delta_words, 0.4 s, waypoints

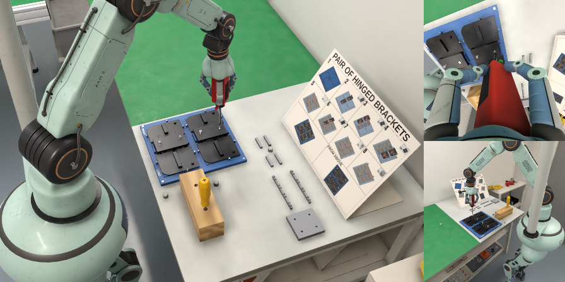R 15 952 1053, 2 100 -2, 90 -2 -44, 36, tips 0 -20 144, 25 13 146, -26 13 146. Base. Camera 1927, 0 74 67, 100 1 0

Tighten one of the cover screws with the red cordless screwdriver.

R down 7 tipaway 0 close 15t500517492i466486481m535486480 B500500500
